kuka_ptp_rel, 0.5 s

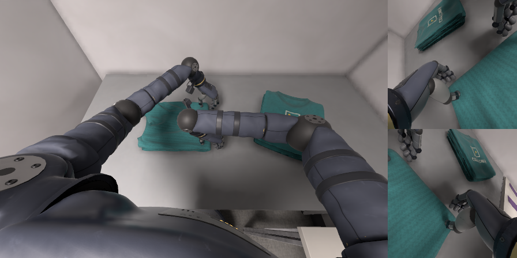R joints 70 -2 -99 92 56 -111 153, 419 48 37, -6 8 -99, 53 -84 -10, 33, tips 15 23 124, 21 71 125, 4 71 125, -13 71 122, -28 74 110. L joints 54 19 -47 61 72 -77 -56, 614 105 37, -2 10 -99, -15 98 10, 33, tips 15 -22 124, 21 -71 126, 4 -71 125, -13 -71 121, -28 -74 110. Torso joints 704. Base. Head 17 57. Camera 117 20 601, 52 16 -84, 29 -96 0

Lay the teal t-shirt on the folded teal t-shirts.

R: PTP_REL {A1 -1.68, A2 -0.22, A3 -1.38, A4 -1.86, A5 -1.74, A6 1.85, A7 -0.38}
R: GRIP(33.2)
L: PTP_REL {A1 -0.96, A2 -0.97, A3 -0.21, A4 -2.69, A5 -0.35, A6 1.83, A7 -2.18}
L: GRIP(33.2)
